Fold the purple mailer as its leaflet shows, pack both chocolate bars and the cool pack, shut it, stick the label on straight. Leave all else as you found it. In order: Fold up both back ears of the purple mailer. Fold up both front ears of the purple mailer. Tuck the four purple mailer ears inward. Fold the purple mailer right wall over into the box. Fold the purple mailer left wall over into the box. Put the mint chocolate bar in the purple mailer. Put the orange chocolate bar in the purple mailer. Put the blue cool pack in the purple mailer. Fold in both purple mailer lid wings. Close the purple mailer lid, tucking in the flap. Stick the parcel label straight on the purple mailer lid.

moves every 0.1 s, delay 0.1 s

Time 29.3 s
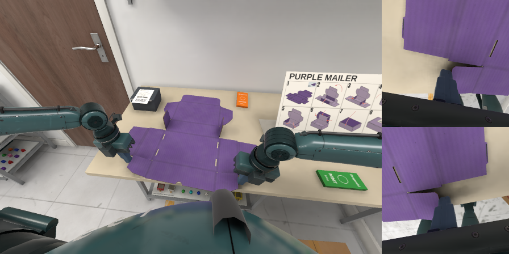C546 R545622306480598504596520480000e622547275 L449621326520598496596480481000e382540286 E511546

R485487503505501510500 L515488497500500490500
R481488503504501504500 L519488496502500495500
R474488505504501501500 L527488494503499497500e503496507
R470486507504501500500 L530486495504499498500e506496511
R467488507 L533488494e510496518
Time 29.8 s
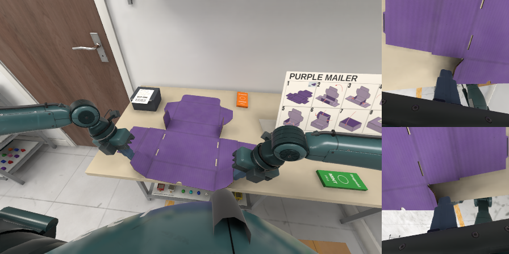C546 R538615307468594511592534481000e623547274 L457615325534594498592466481000e380539283 E511546

R466492507 L534493493e513497523
R466500507 L534501493
R467508507 L533508494
R471517506 L529516494
R477522505 L523522496
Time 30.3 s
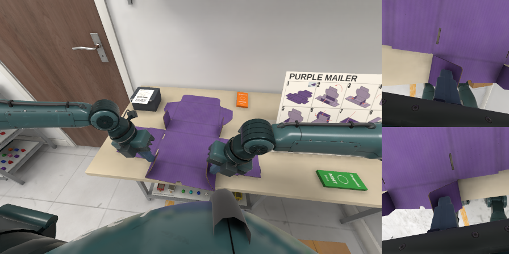C546 R521613311468594513592534481000e610548287 L474613321535594500592466481000e388539295 E511546

R485522503e485512508 L515522497
R492519501e491508504 L509518498
R497511500 L504511499
hold
hold
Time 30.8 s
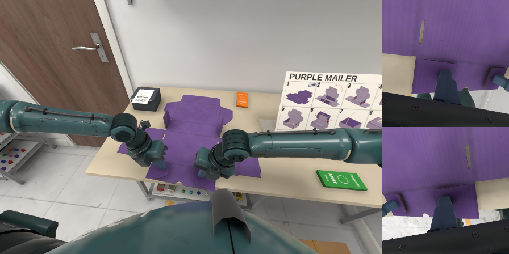C546 R513622313468594513592534481000e603554291 L482622320535594500592466481000e394543302 E511546

hold
R506488499 L493488501500499500500
R514475497 L485476502
R523471496 L477472503
R528476493499500499500 L472478505
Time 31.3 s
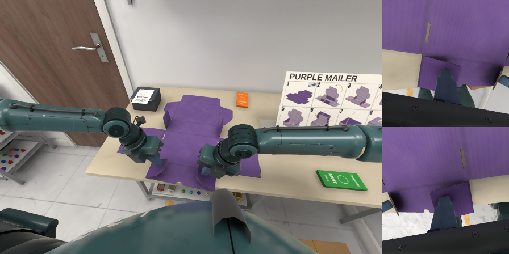C546 R517616312468594513592534481000e606551290 L478616320535594500592466481000e391541299 E511546

R531481487496500493500 L468488507
R527483480493499486500e506477499 L470496511500500501523
R511487470490498485500e487478512 L485501525503499504500
R495493464488498487500 L505503539505499508540e520494530
R489504469490499490500 L524506539505499511540e537493547
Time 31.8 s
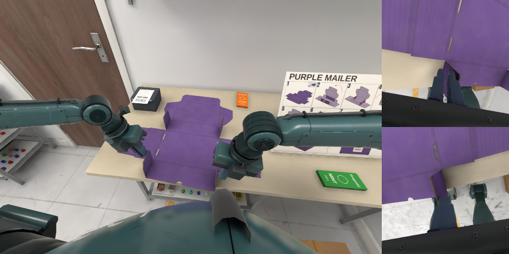C546 R528607302484599503597516480000e612541287 L466612329532595503593469481012e384539290 E511546

R490515480493499494500 L534508530504499511540e545494549
R494525491496499497500 L541509521503500512540
R497527500 L543509516503500512540
R499519502 L545510513502500512540
L543511512502500511540
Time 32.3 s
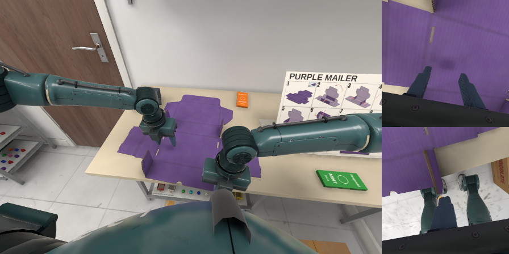C546 R524617295492599494598507481000e602545293 L485616341511599509598491480057e408536313 E511546

L530514508501500507540
L513518503501500503534
L502520501
L500520500e507506502
L500513500e504504501
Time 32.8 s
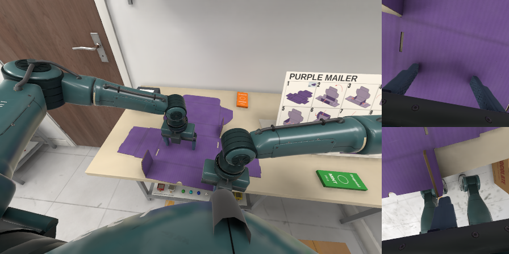C546 R524617295492599494598507481000e602546293 L496624344502599510598500480101e426540322 E511546

hold
hold
L499511500
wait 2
R500500502
R500500503
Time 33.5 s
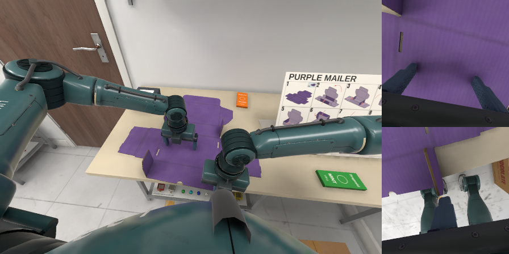C546 R524617295492599494598507481000e602546293 L496624345503599510598500480104e427540323 E511546

hold
hold
hold
R502498507
R504494513
R505488516
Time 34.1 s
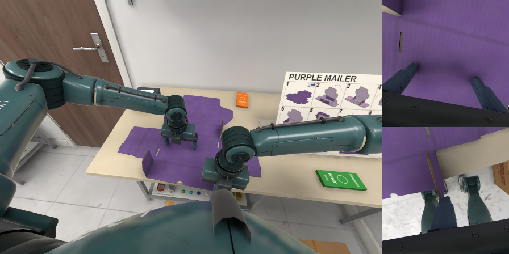C546 R525617297492600494598507481000e602546293 L496624345502599510598500480104e427540323 E511546

R503483516
R503481520
R504482524
R505485528
R505489530
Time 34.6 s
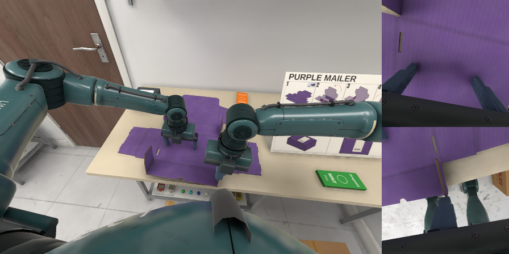C546 R526608305492599493598507481000e603541293 L496624345502599511598500481104e427540323 E511546

R506495532
R506500533
R506506532
R505511530e493503504
R505515526e493503504
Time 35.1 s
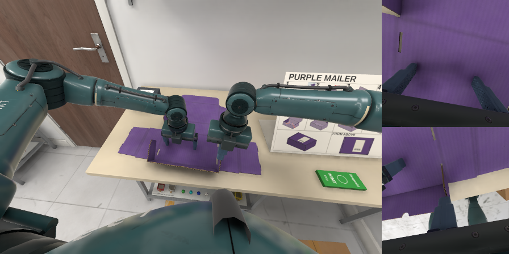C546 R529605320492599494598507481000e602539294 L496624345503599511598500481104e427540323 E511546

R504517520
R503515511
hold
hold
hold
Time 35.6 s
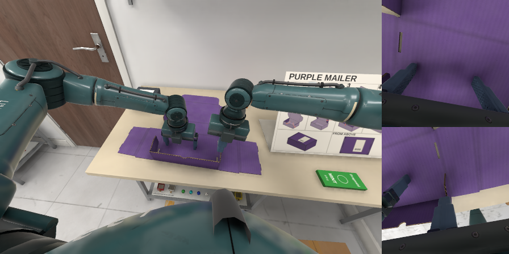C546 R530607328492600495598507481000e600540295 L496624345503599511598500481104e427540323 E511546

R499498488499499500500
R499488480499498500500
R501482486501498500500
R504480501504499500500
R510486524507500501500
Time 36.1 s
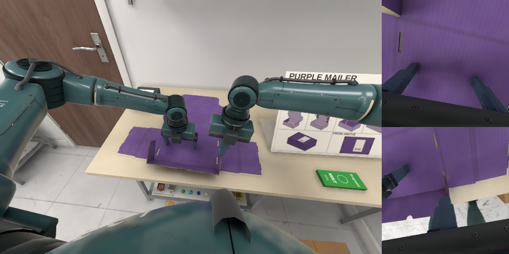C546 R530601322492600496598507483000e602537294 L496624345503599511598500481104e427540323 E511546

R516494543509501501500
R516500555508501499500e495499503
R512505557506501498500e485501509
R510506559506500497500e480502511
R510508558506500497500e476506513
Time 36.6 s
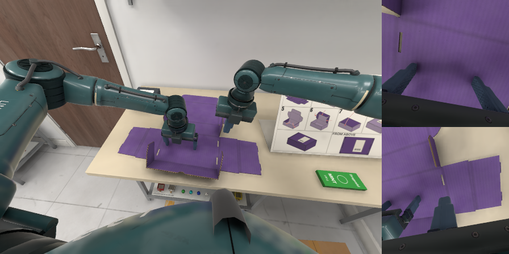C546 R537600346493599509598509482000e601536295 L496625345503599511598500481104e427540322 E511546

R509508556505500498500e473506513
R507510553504501498500
R506512549504501499500
R504515543503500499500
R502520531
